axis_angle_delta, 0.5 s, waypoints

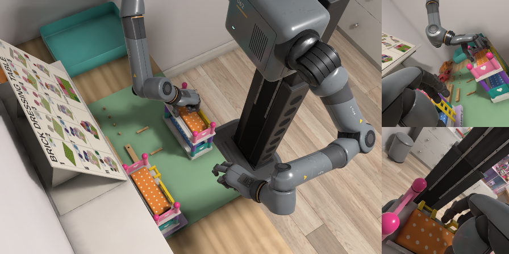R 320 -15 171, -2 10 -100, -100 8 3, 44, tips 16 5 124, 27 87 125, 6 44 75, -13 40 66. L 359 311 250, 13 -32 -94, -36 87 -34, 60, tips 17 -9 123, 27 -84 125, 6 -85 125, -13 -40 66. Base. Camera 763 646 1415, -29 -41 -86, -87 49 6

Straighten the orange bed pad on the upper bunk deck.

right position: 0.0 0.0 -0.6; gripper: 4.3; thumb: 0.0 0.0 0.0; index: 0.0 -0.3 0.0; middle: 0.0 0.0 0.0; ring: 0.0 0.0 -0.1
left position: 0.0 0.0 0.0; gripper: 5.9; thumb: 0.0 0.0 0.0; index: 0.0 0.0 0.0; middle: 0.0 0.0 0.0; ring: 0.0 0.0 0.0
base: 0.0 0.0 0.0
